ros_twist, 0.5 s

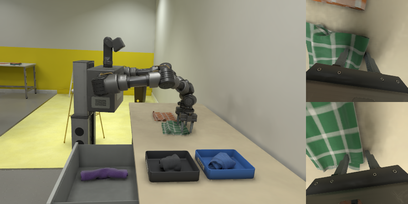R 604 -73 837, -5 -1 -100, 99 12 -5, 50. L 586 83 837, -6 -1 -100, 99 11 -6, 50. Base. Camera 417 -1680 1385, -3 98 -22, 100 4 5

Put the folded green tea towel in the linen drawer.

right_twist: {linear: {x: -0.013, y: -0.002, z: -0.007}, angular: {x: -0.01, y: 0.00, z: -0.01}}
right_gripper: {position: 0.030}
left_twist: {linear: {x: -0.012, y: -0.001, z: -0.007}, angular: {x: 0.02, y: -0.01, z: 0.02}}
left_gripper: {position: 0.030}
cmd_vel: {linear: {x: 0.000, y: 0.000}, angular: {z: 0.000}}
